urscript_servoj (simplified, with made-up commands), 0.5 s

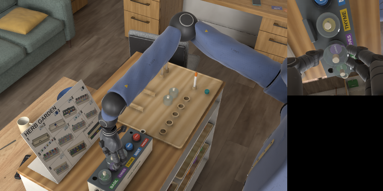R joints 111 -1 -112 91 -68 20 21, 716 202 162, 0 0 -100, -95 32 0, 46, tips 0 -35 176, 15 34 178, -15 34 178. Torso joints 666. Base. Camera 131 930 1407, 37 -63 -68, -86 -51 0
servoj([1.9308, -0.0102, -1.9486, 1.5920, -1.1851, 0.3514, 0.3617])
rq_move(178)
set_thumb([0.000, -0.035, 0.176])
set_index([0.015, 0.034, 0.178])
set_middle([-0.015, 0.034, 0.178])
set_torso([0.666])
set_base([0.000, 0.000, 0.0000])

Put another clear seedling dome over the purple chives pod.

servoj([1.9260, -0.0099, -1.9510, 1.5923, -1.1829, 0.3464, 0.3618])
rq_move(203)
set_thumb([0.000, -0.023, 0.173])
set_index([0.015, 0.024, 0.176])
set_middle([-0.015, 0.025, 0.176])
set_base([0.000, 0.000, -0.0003])
